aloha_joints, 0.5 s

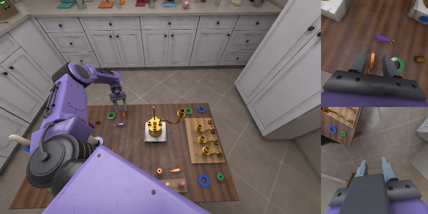R joints 119 60 78 88 -29 -131 6, 520 -360 409, 0 0 -100, 93 -36 0, 41. L joints 97 52 21 57 4 -96 45, 399 487 65, -44 -41 -80, -67 74 0, 45. Torso joints 760. Base. Head 29 54. Camera 114 35 746, 51 28 -81, 48 -88 0
[1.692, 0.903, 0.367, 0.991, 0.066, -1.681, 0.784, 0.48, 2.070, 1.053, 1.366, 1.531, -0.505, -2.285, 0.111, 0.43, 0.760, 0.000, 0.000, 0.000, 0.498, 0.948]

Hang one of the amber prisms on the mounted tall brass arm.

[1.552, 0.857, 0.409, 0.886, 0.126, -1.658, 0.745, 0.48, 2.071, 1.052, 1.365, 1.533, -0.507, -2.284, 0.112, 0.43, 0.760, 0.000, 0.000, 0.000, 0.497, 0.948]
